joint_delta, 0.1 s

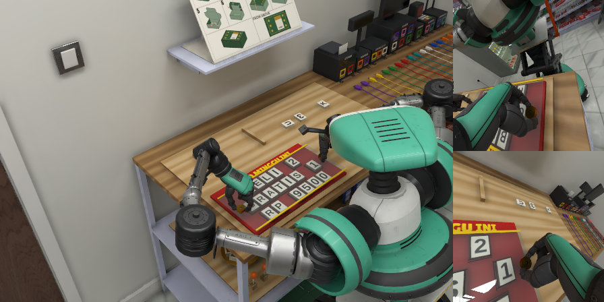R joints 131 65 -116 136 63 -95 113, 453 -242 889, 1 2 -100, 72 -69 0, 11, tips 16 29 124, 16 65 125, 7 45 63, -10 43 56, -22 42 51. L joints 112 44 -100 91 133 -93 -101, 454 138 889, 0 0 -100, 84 54 0, 13, tips 17 -27 124, 15 -66 125, 7 -45 63, -10 -42 56, -22 -42 51. Torso joints 163. Base. Camera -317 776 1898, 62 -48 -62, -64 -77 -5

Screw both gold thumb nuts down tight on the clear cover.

R486459512473534453575499t500499500i500502500m500500500r500500500l500500500 L499498498499498500501510t498508500i500491500m500500504r500502502l500501502 B500500500
